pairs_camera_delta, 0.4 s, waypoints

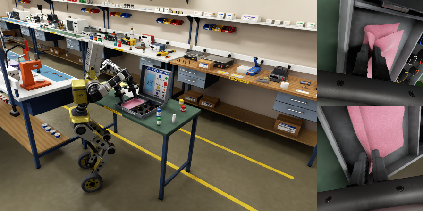R -345 -28 2224, 35 93 12, 71 -18 -68, 10. L -233 -86 2358, 35 93 12, 71 -18 -68, 9. Base. Camera 1019, 5 -90 -44

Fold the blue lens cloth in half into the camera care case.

R: position x=+0 y=+0 z=+0 rotation rx=-0.1 ry=+0.0 rz=+0.0 grip=+6 | L: position x=+0 y=+0 z=+0 grip=+11 | base forward=+0 left=+0 turn_left=+0.0
